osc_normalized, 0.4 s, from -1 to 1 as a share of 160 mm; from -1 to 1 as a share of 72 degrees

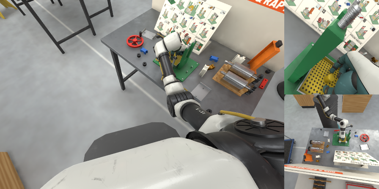R 585 -377 50, 2 -4 -100, 55 -83 5, 20, tips 15 22 124, 15 71 125, 7 43 72, -10 40 63, -21 39 58. Base. Camera 70 -20 637, 44 -12 -89, -25 -97 1

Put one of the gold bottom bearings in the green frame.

[0.000, -0.002, 0.341, 0.000, 0.000, 0.000, 0.59, 0.000, 0.000, 0.000, 0.000, 0.000, 0.000, 0.000, -0.002, 0.008, 0.000, -0.001, 0.016, 0.000, 0.001, 0.007, 0.000, 0.000, 0.000]
